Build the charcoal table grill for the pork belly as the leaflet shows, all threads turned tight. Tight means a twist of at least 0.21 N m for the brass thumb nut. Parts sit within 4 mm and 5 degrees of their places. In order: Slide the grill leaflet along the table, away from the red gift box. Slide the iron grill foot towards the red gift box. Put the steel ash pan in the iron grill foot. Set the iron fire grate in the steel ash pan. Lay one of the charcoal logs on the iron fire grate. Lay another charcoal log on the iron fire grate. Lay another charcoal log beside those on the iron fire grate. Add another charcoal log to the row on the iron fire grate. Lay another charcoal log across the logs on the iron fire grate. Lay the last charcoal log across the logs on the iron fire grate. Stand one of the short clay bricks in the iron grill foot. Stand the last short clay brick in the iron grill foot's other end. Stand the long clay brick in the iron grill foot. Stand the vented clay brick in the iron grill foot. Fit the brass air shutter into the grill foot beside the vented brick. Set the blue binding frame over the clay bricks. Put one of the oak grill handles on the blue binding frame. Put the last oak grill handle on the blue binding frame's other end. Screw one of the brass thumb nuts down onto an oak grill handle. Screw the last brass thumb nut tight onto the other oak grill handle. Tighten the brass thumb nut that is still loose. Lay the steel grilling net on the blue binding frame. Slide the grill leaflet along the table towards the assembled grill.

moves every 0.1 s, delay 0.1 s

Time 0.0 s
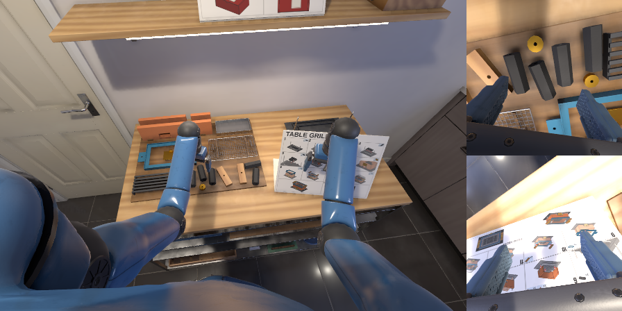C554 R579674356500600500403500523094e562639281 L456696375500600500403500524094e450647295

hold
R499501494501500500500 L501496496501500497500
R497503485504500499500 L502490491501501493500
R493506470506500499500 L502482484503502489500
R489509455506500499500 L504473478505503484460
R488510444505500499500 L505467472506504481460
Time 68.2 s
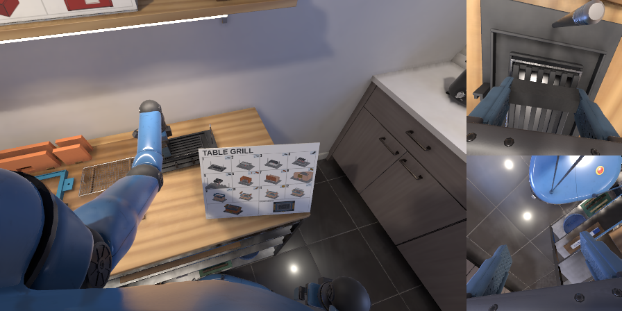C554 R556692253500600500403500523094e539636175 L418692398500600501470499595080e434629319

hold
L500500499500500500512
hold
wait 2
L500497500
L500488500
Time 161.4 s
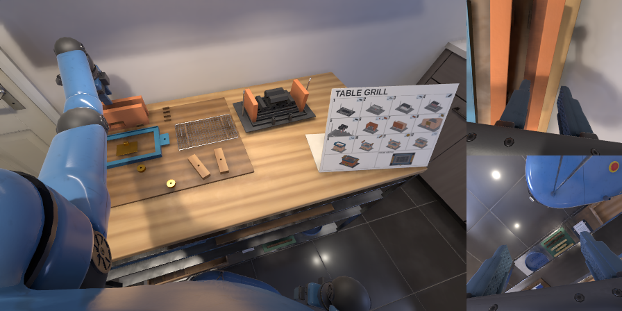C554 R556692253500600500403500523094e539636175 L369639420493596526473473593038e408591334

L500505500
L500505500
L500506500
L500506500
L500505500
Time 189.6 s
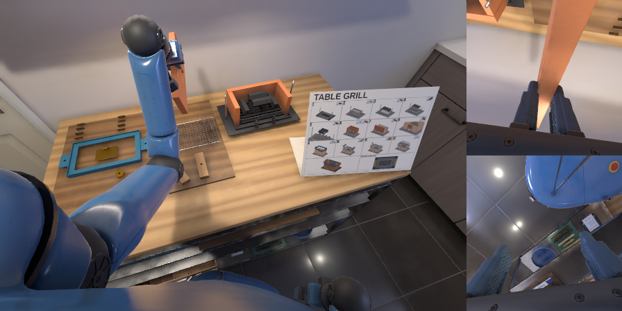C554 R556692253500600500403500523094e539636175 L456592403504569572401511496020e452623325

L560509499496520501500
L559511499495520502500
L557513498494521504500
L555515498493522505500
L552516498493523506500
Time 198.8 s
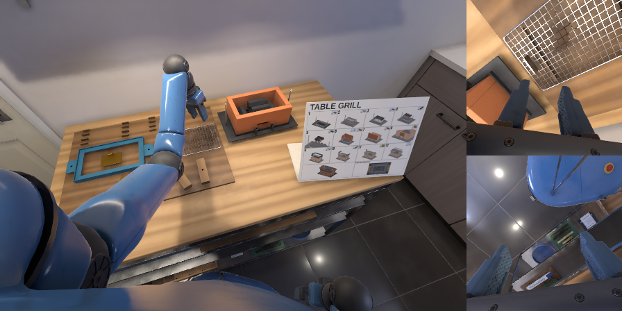C554 R556690253500600500403500523094e539637175 L462649404519598507413514547041e449622326

R500481500e500480500 L500481500e500479500
R500481500e500479500 L500481500e500479500
R500484500e500479500 L500484500e500480499
R500492500e500486500 L500492499e500488499
hold
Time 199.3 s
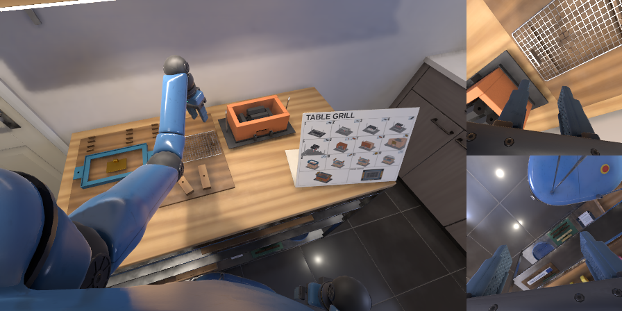C554 R556692253500600500403500523094e539637175 L462651404519598507413514547041e449623326

L500500500
L500499501500500500500
hold
hold
B498504500
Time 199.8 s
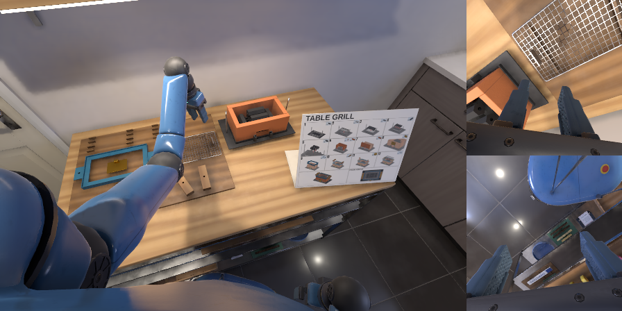C554 R556692253500600500403500523094e539637175 L462651404519598507413514547041e449623325

B493512500
B487521501
B482529501
B480533501
B480532501
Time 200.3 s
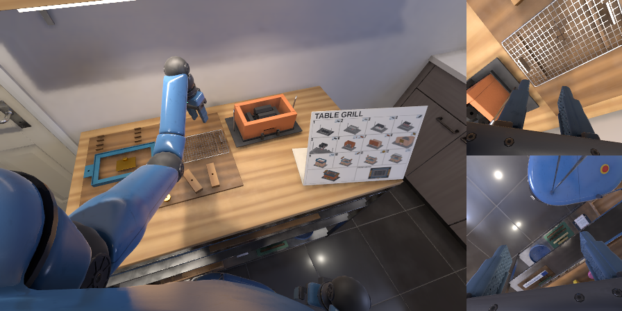C554 R556692253500600500403500523094e539637175 L462651404519598507413514547041e449623325

B483528501
B488520500
B494510500
hold
hold
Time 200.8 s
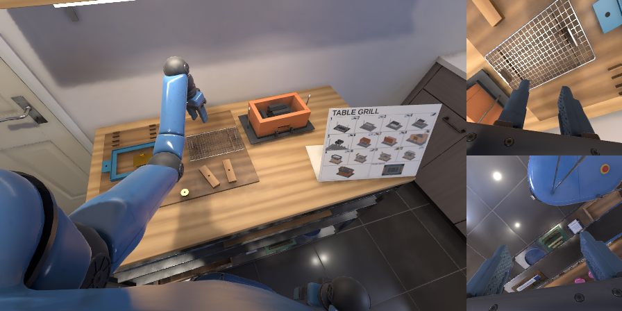C554 R557692253500600500403500523094e540637176 L463651404519598507413514547041e450623326

hold
hold
hold
hold
hold
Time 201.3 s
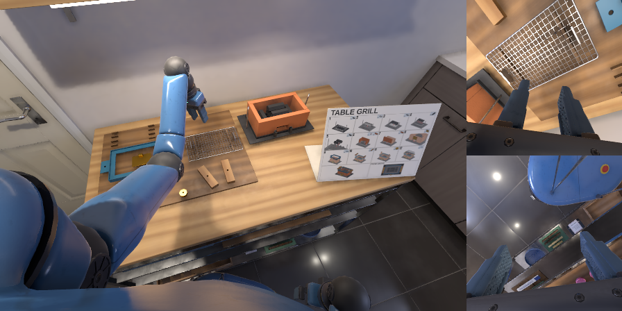C554 R557692253500600500403500523094e539637176 L463651404519598507413514547041e449623326

hold
hold
L499500500
L489503498499497501500
L478506497498493503500
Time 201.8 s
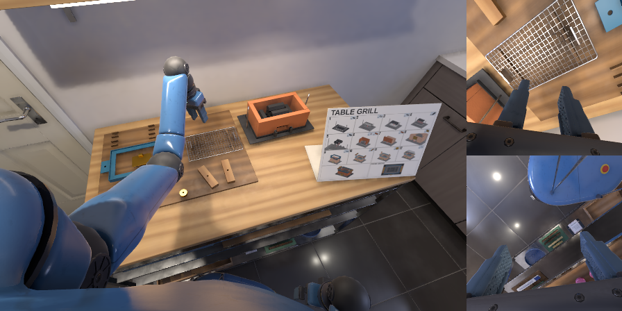C554 R556692253500600500403500523094e538637175 L460651403518598507412513545041e448623325

L464510496497489505500
L453513494496485506500
L446516492495483506500
L444517490494483506500
L443517488492483505500
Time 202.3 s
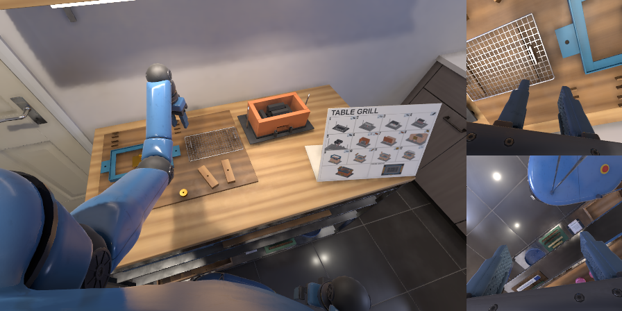C554 R556692253500600500403500523094e539637175 L435659400507600502402507518041e439625323

L443517486491484504500
L445518483489484504500
L447519479488484503500
L451517476486484501500
L457516474485485500500
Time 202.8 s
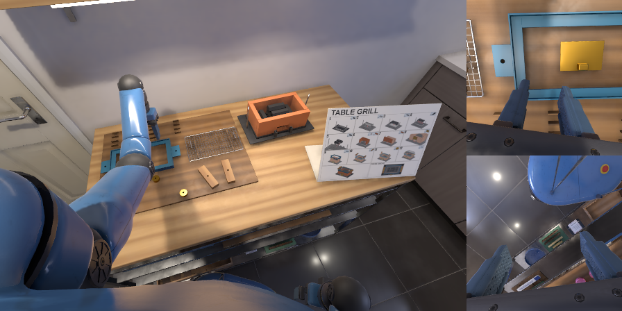C554 R556692253500600500403500523094e539637175 L406669389505598481401502486041e426620324

L469513476486488499500
L482511481488492498500
L492510488492496499500
L497509494496498500500
L500505498
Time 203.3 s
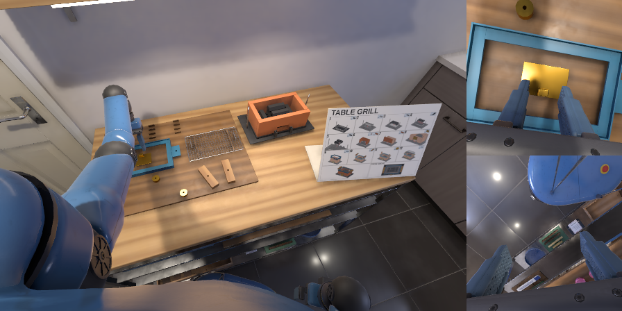C554 R556692253500600500403500523094e539637175 L396676381510593464404500472041e418613328

hold
hold
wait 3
L499500500
hold
hold
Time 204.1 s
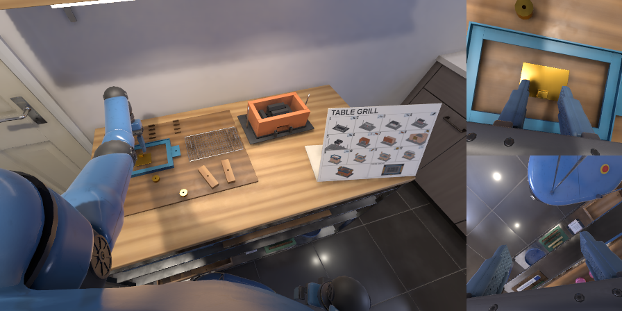C554 R556692253500600500403500523094e539637175 L396676381510593464404500472041e418613328

L500499500
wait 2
L500502500500499500500
L500504501
L500505501
L500505501
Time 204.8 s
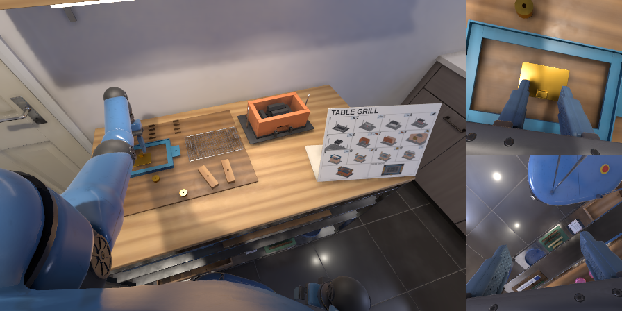C554 R556692253500600500403500523094e539637175 L395677381511593464404500471041e418612328

L500506500
L500505500
L500505499
L500505500
L500506500
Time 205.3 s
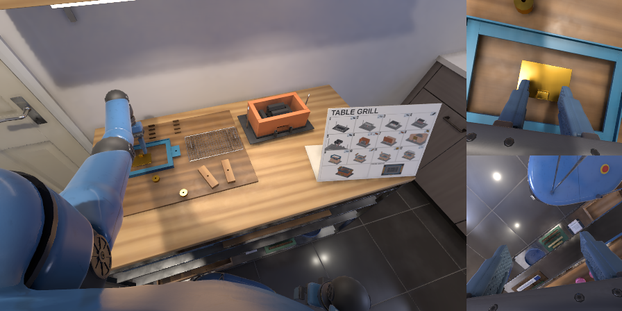C554 R556692253500600500403500523094e539637175 L395680381511593464404500471041e418610329

L500505500
L500505500
L500505500
L500505500
hold
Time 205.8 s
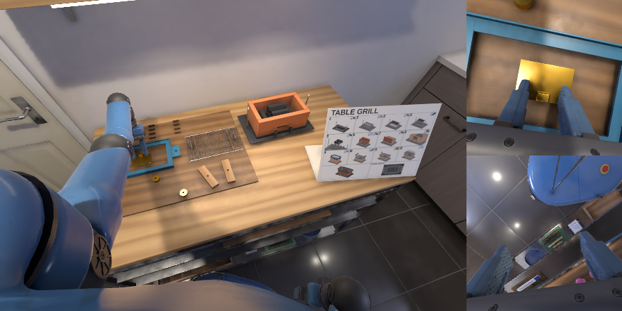C554 R556692253500600500403500523094e539637175 L396683381511593464404500471041e417608330

L500501500
hold
hold
L500500500501500500468
hold
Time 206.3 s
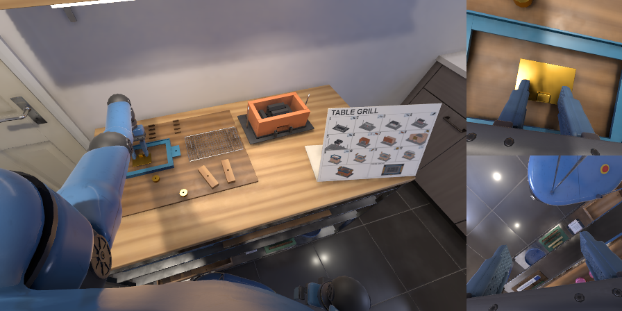C554 R556692253500600500403500523094e539637175 L395684381511593464404500471041e417609330

hold
hold
L500499500
hold
hold
hold
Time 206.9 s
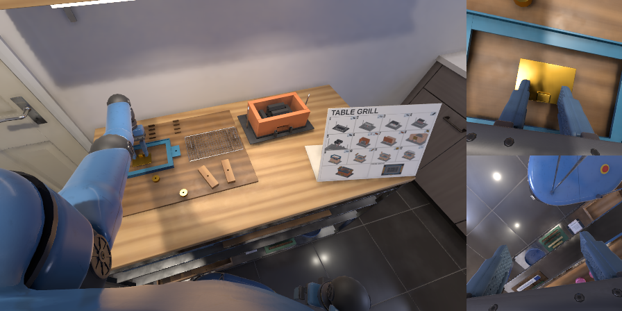C554 R556692253500600500403500523094e539637175 L395684381511593465404500471025e417609329

hold
hold
L500499500
L500494500
L500488500
L500479500
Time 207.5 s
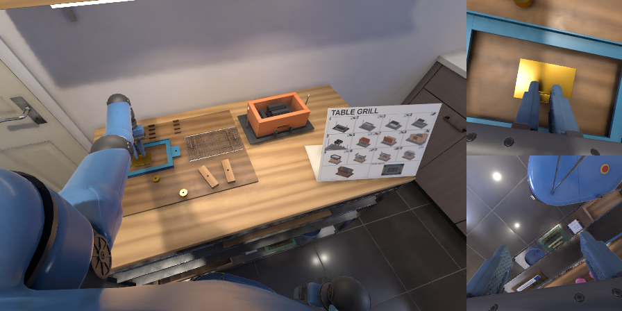C554 R556692253500600500403500523094e539637175 L395682381511593465404500471017e418611328

L500472500
L497471507504500501500
L494474515509500504500
L490468523512500506500
L488458529514501506500
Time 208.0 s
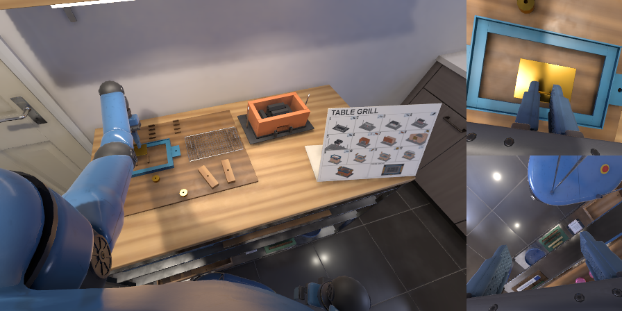C554 R556692253500600500403500523094e539637175 L394668386507596474404499471017e419614327

L488456528513501505500
L490460523511501504500
L493468517508500504500
L495476511505500503500
L498487506
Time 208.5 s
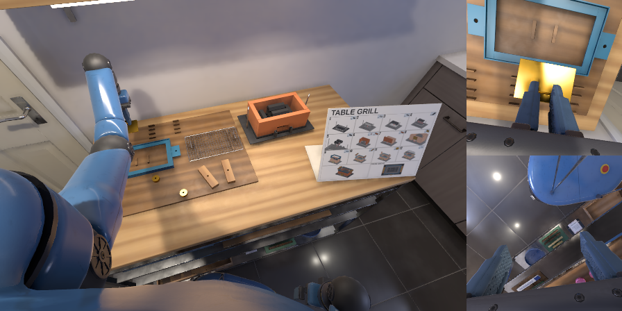C554 R556692253500600500403500523094e539637175 L388648398498600494404496472017e417609330

L499495502501500500500
hold
hold
hold
hold
hold
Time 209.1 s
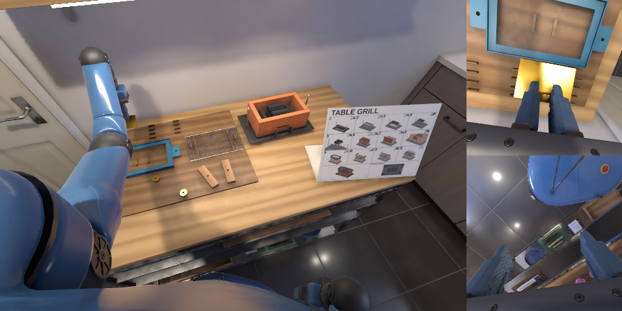C554 R556692253500600500403500523094e539637175 L388646399498600495404496472017e417608330

L501499499
hold
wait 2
B502496500
B507489500
B512481500
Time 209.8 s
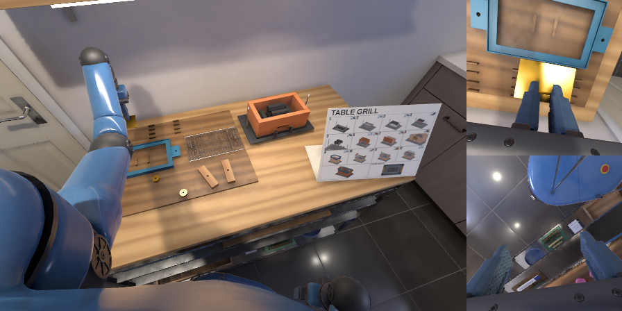C554 R557692254500600500403500523094e541637176 L388646399498600495404497472017e419608331

B517473500
B522465500
B526458500
B528453499
B531449499
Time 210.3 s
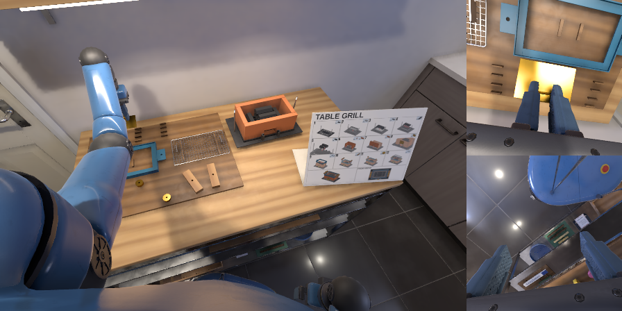C554 R557692253500600500403500523094e539637175 L388646399498600495404497472017e418608330

B533446500
B535444500
B535442500
B535443499
B534445499
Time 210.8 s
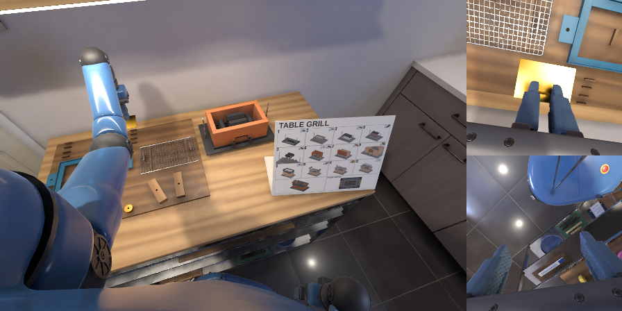C554 R556692253500600500403500523094e542637176 L388646399498600495404496472017e421608331

B532448499
B529452500
B526457500
B523462500
B519469500
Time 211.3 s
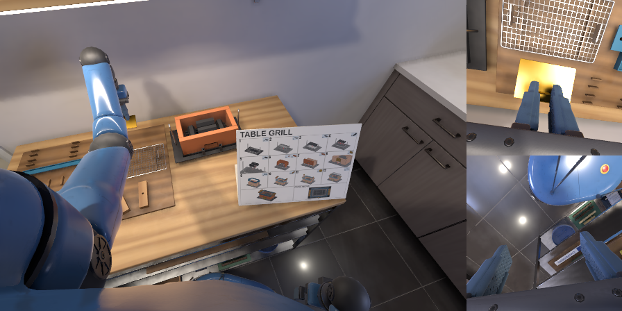C554 R556692253500600500403500523094e540637176 L388646399497600495404496472017e419608330

B514477500
B509486500
B504494500
hold
hold
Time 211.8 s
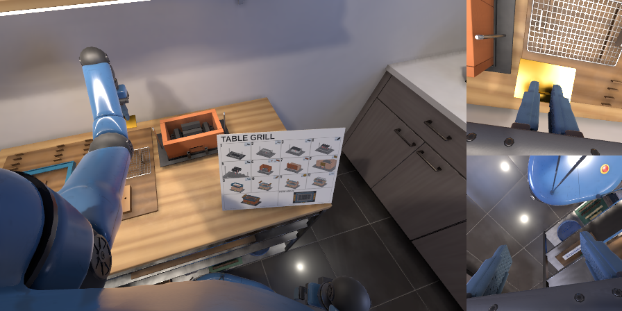C554 R556692253499600500403499523094e538637175 L388646399497600495404496472017e416608330

hold
hold
hold
hold
hold
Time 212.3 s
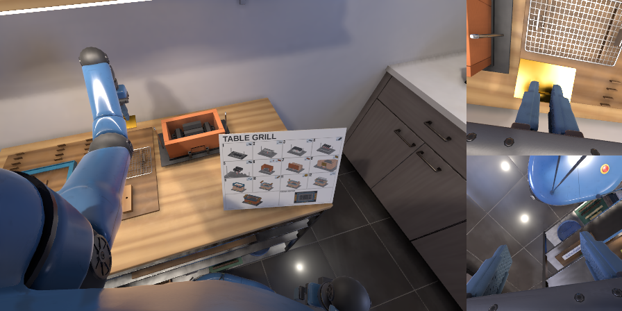C554 R556692253500600500403500523094e539637175 L388646399498600495404496472017e417608330

hold
hold
L500494502504500501500
L501487505508500503500
L506484504511500504500
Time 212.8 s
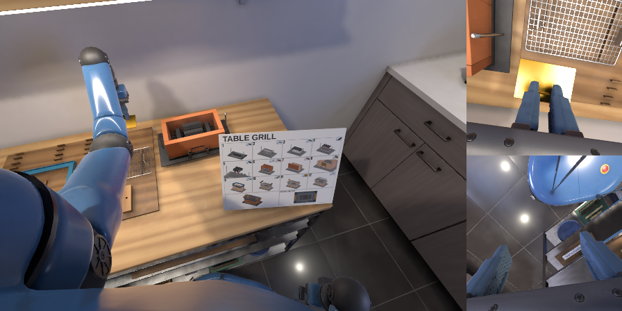C554 R556692253500600500403500523094e539637175 L388644400496600499404496472017e418611329

L511484500514500504500
L518488493517500505500
L525493485517501505500
L533498475515501504500
L538503468513500502500
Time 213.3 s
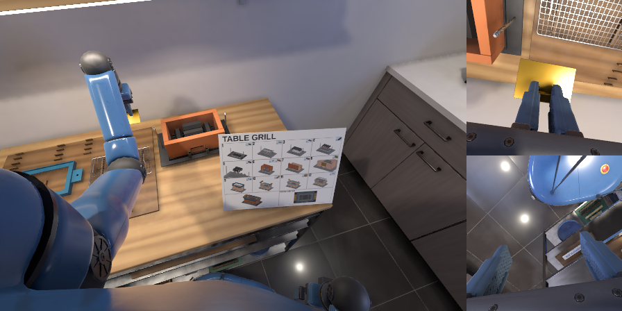C554 R556692253500600500403500523094e539637175 L397638396488595528404496471017e427631315

L538508464510500501500
L536511464508500501500
L536512470510500503500
L538512477514500504500
L545512483517500504500
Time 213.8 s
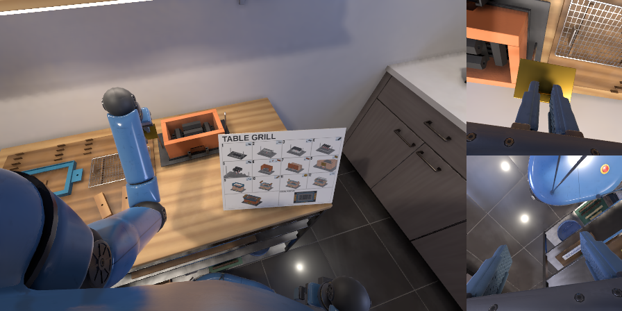C554 R556692253500600500403500523094e539637175 L418643378483586547404498471017e440649290

L550512489519500505500
L552512499520500506500
L551514508521500506500
L548518514520500505500
L543521516519501505500
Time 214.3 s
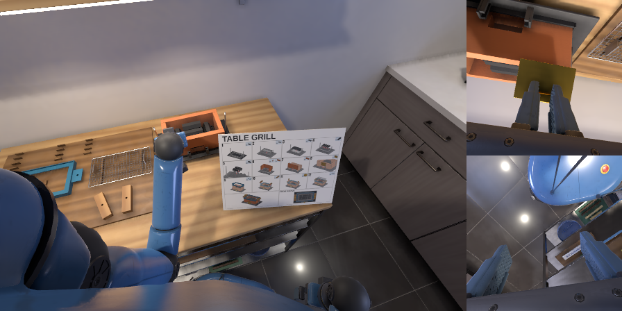C554 R556692254500600500403500523094e539637176 L445651377475561575405499469017e448656264

L533524513517501505500
L522527509514501504500
L511524505509501502500
L504519501505500501500
L500511500
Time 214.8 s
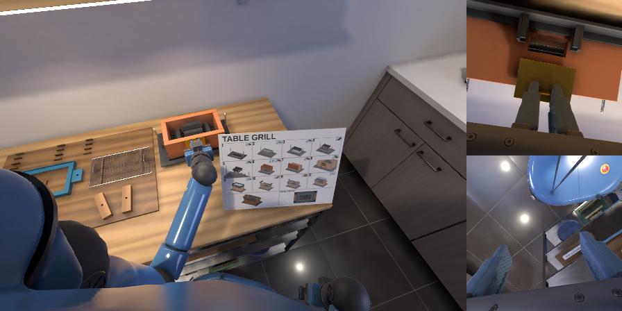C554 R556692253500600500403500523094e539637175 L458663382473539588404500471017e447656256

hold
L499500501500500500500
hold
hold
L500501500
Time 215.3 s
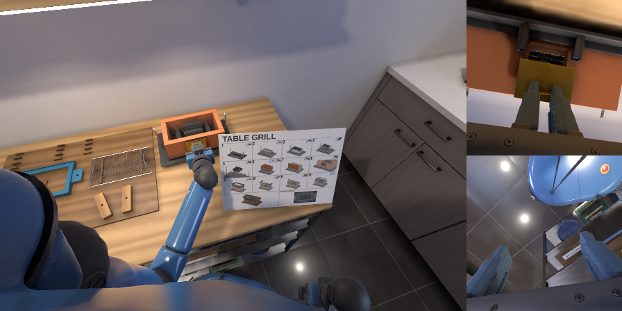C554 R556692253500600500403500523094e539637175 L458665382473538589404500470017e447656256

L501502500499500499500
L501502501498500499500
L500502501
hold
hold
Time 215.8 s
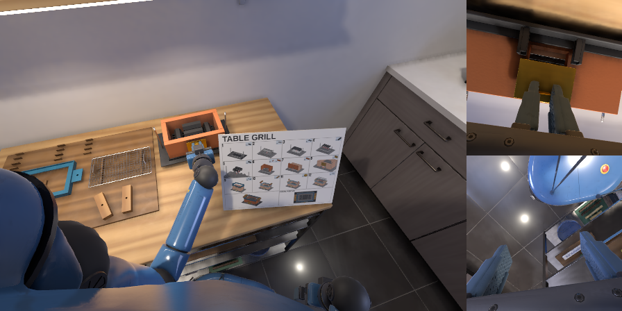C554 R556692253500600500403500523094e539637175 L459666382473540588405500470017e447656257

hold
hold
hold
L501499500
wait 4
L500500500499499499500
L500502499
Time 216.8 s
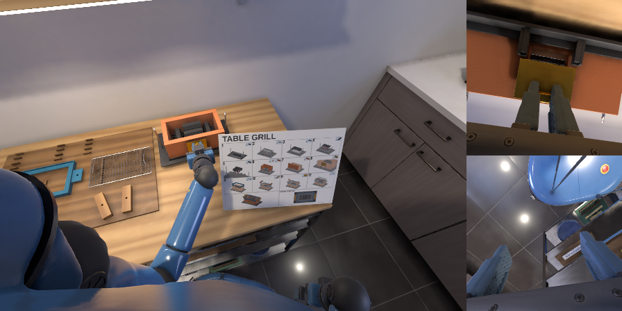C554 R556692253500600500403500523094e539637175 L459666382473540588405500470017e447656257

L501504499500500500500
L500505500
L500505500
L500505500
L500505499
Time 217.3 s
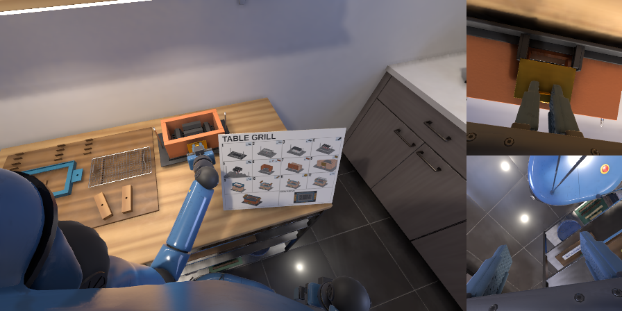C554 R556692253500600500403500523094e539637175 L459669382473540587405501470017e447656257

L500505499
L500505499
L500505500
L500505500
L500505500
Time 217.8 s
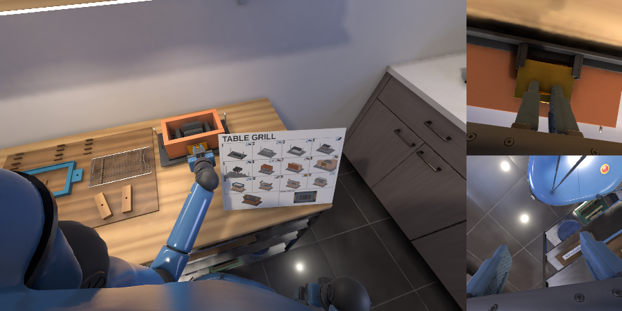C554 R556692253500600500403500523094e539637175 L459672382473540587405501470017e447656257

L500505499
L500505499
L500505500
L500505500
L500505500
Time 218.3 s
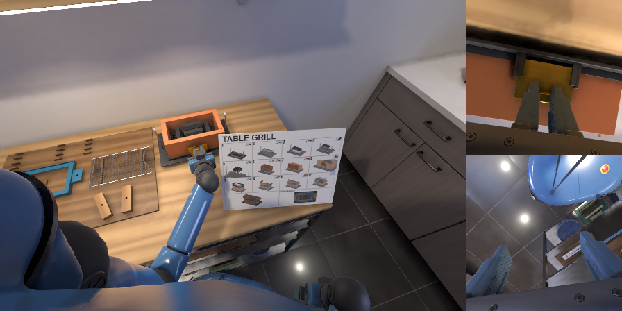C554 R556692253500600500403500523094e539637175 L459675382473541587405501470017e447656256

L500504499
hold
hold
hold
L500501500499500499512
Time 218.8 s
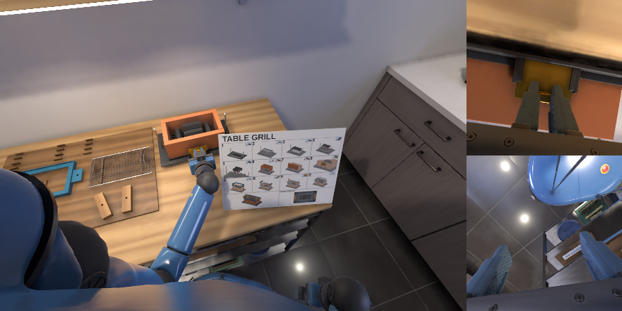C554 R556692253500600500403500523094e539637175 L459676382473540588405501470017e447656256

hold
hold
L500501500500500500500
L500496500
L500486500
